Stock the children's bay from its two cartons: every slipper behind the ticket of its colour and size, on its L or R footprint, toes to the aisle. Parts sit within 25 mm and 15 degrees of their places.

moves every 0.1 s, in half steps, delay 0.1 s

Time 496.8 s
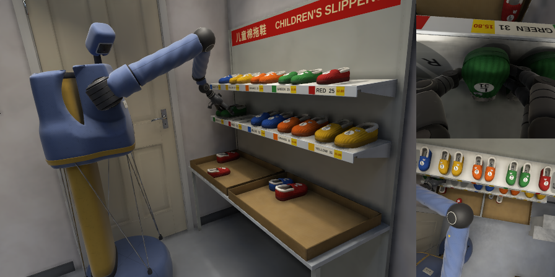C514 R532575726560575529457499591080t500446676i515548678m485548678e497460607

hold
R498500499
hold
hold
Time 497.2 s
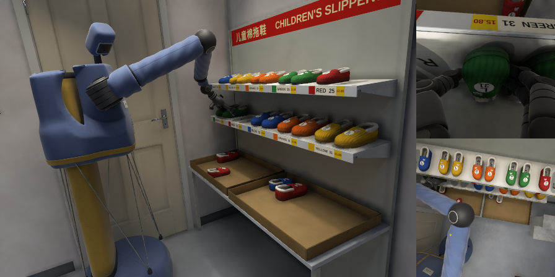C514 R533576726560574529457499590080t500446676i515548678m485548678e498461607

hold
hold
R498500503
hold
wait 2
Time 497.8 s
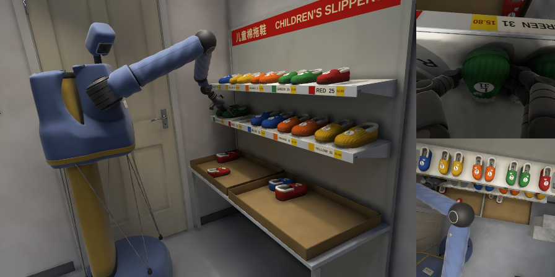C514 R533577727560574529457499590083t500444676i515549678m485549678e498462607

Rt500511499i500491499m500491499
Rt500501500i500499500m500499500
Rt500499500i500501500m500501500
Rt500498500i500503500m500503500
Rt500498500i500503500m500503500
hold
R489498498
R475496490t500501500i500503500m500503500
R455492481t500502500
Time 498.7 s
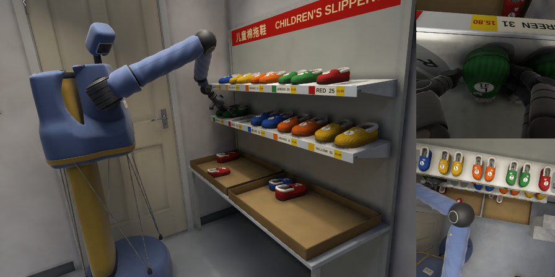C514 R532577726560574529457499590087t500442676i515552678m485552678e498461607

R433490471e492480497
R412492461e487476505
R403490457e485476507
R403492457497500501500e487476505
